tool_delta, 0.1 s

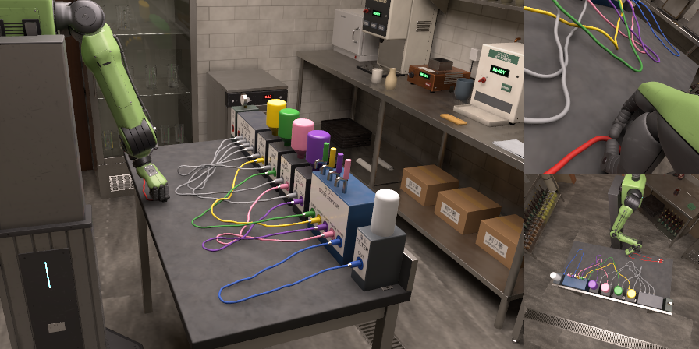R -322 849 1566, 5 100 5, 69 0 -72, 0, tips 18 38 106, 19 54 108, 6 44 68, -10 41 60. Base. Camera 845, 2 42 91, 100 -4 0

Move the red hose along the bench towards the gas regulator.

R501500501500500500501t501505498i501495498m500500497r500501498 B500500500
